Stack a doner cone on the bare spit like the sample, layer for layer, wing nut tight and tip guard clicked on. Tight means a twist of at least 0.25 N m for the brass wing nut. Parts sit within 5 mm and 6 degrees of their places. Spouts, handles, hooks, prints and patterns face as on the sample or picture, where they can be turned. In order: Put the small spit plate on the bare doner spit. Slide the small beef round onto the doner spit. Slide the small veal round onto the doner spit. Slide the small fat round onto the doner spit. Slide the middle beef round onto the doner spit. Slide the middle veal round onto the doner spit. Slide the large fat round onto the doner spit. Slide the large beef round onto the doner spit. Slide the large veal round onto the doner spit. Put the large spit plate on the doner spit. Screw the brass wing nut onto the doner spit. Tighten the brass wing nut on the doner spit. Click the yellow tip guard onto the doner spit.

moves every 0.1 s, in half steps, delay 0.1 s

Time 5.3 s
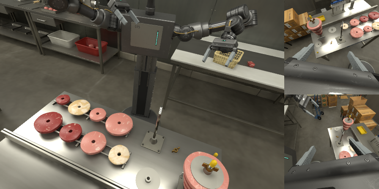C541 R496564456566557451453480414110e394550493 L601594424456568441440527575110e673561509

hold
L502504498
L504510496500498502500
L511530487500494504500
L521554475498488506500
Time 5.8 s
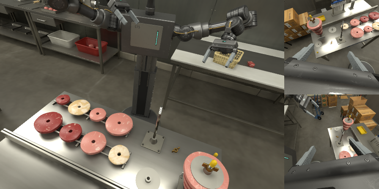C541 R496564456566557451453480414110e394550493 L602595423456568441439527575110e674562509

L528576461498482508500
L531586452499478512500e516592469
L529590447501478514500e509572478
L523586447501478514500
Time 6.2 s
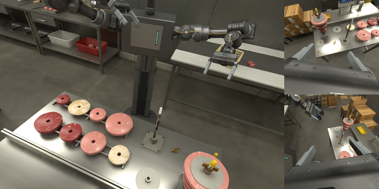C541 R496564456566557451453480414110e394550493 L607611415460564435429522566110e677577504

L521584445501476514500
L517584439503474516500
L516588433503474518500
L514588427503474518500
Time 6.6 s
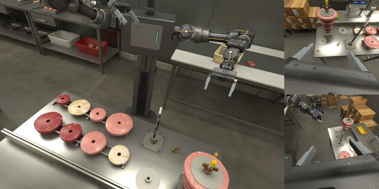C541 R496564456566557451453480414110e395550493 L611628403464562430417513554110e677588499

L512586425503474516500
L508584424505474514500
L504582422505476514500
L498578422503478512500
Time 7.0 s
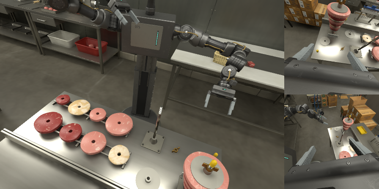C541 R496564456566557451453480414110e395550493 L613646388469560426408501539110e673607489

L496576420503478510500
L496578418504480508500
L494578418504482506500
L492578419502482504500
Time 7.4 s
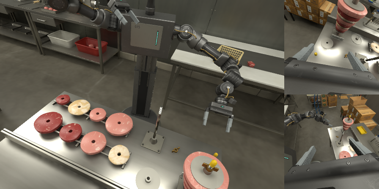C541 R496564456566557451453480414110e395550493 L611663371475561424404493526110e663626478

L490576419502484502500
L488576419502486498500
L488574419502488494500
L486574421502490492500
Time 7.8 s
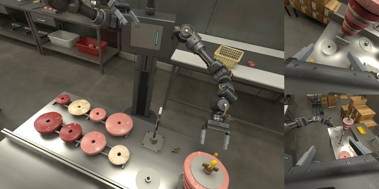C541 R496564456566557451453480414110e395550493 L608679355483562424402492516110e649637467

L488566429501492490500
L491556443501494490500
L496536462500496492500
L499518478
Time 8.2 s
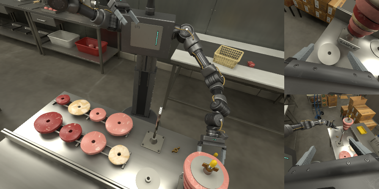C541 R496564456566557451453480414110e395550493 L605692341490564424401498512110e633642456

L502508492
L504502496
hold
hold
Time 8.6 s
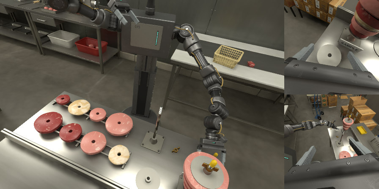C541 R496564456566557451453480414110e395550493 L605693339491564424401500511110e629642453

hold
L500508500
L500516502
L500532502
L500544500
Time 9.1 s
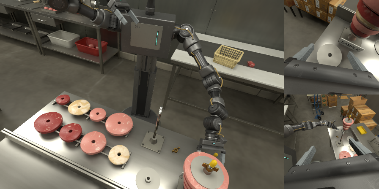C541 R496564456566557451453480414110e394550493 L605696339491564424401499511110e629642453

L500548500
L500538500
L500524500
L500512500
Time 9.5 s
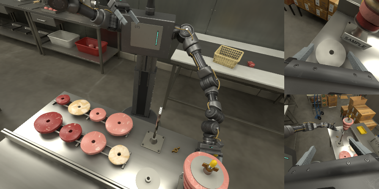C541 R496564456566557451453480414110e394550493 L605704339491564424401499511110e625645453

hold
hold
L500500500500500498460
L500500500500500498460
L500500500500500500460
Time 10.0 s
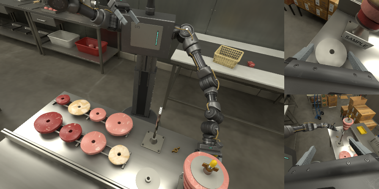C541 R496564456566557451453480414110e395550493 L605705339491564424401500511109e624645452

L500500500500500500460
L500500500500500500490
L500500500500500500490
L500500500500500500490
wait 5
L500496500
L500490500
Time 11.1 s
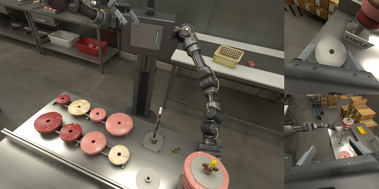C541 R496564456566557451453480414110e395550493 L605705339492565424401500511095e624645452

L500476500
L498462502
L493448510500504500500
L483440517500508502500
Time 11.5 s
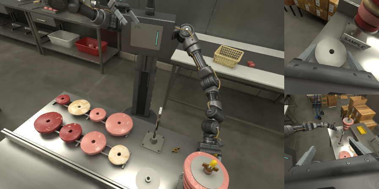C541 R496564456566557451453480414110e395550493 L605701339492565424401500511095e626644453

L468428530500514502500
L454418542500520500500
L447412549500524500500
L443410553500526500500
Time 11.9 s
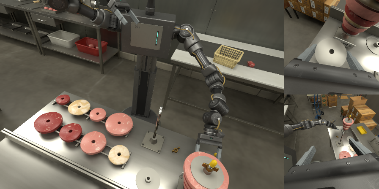C541 R496564456566557451453480414110e395550493 L599687345485564425402500520095e635640456

L443410553500526500500
L443410553500528500500
L443410553500528502500e516470497
L441410555502528502500
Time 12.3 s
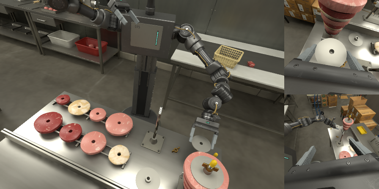C541 R496564456566557451453480414110e394550493 L588669356472564429407501537095e642634457

L441410553500528500500
L441412553500530500500
L439412555502530500500
L439410557502532500500
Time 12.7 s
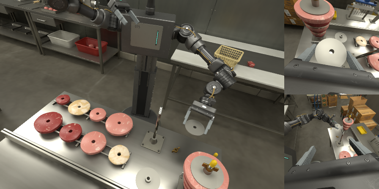C541 R496564456566557451453480414110e394550493 L577651367458564435416501555095e644627455

L439412557500532500500e499442476
L439414559500532502500e507426480
L439418561502534500500e507420482
L441426561502534500500e505424486
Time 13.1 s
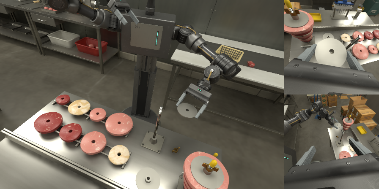C541 R496564456566557451453480414110e395550493 L565633379446564446430501571095e644616451

L449452557502530500500e502446492
L461482548500524502500e504478500
L480502529e506496504
L493508514
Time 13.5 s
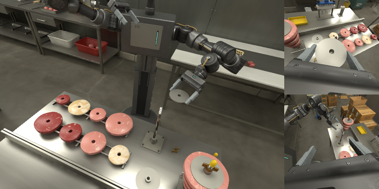C541 R496564456566557451453480414110e394550493 L555623390436564458446500584095e645605449

L500504504
L500502502
hold
hold
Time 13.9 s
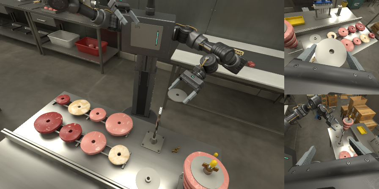C541 R496564456566557451453480414110e395550493 L554625392435564459447500585095e646605450

hold
hold
hold
L492500496
L481500487
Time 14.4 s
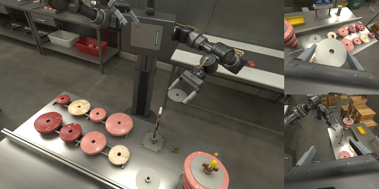C541 R496564456566557451453480414110e395550493 L554625392435564459447500585095e646605450

L459498476
L444498463
L432500458
L436500461500500500500
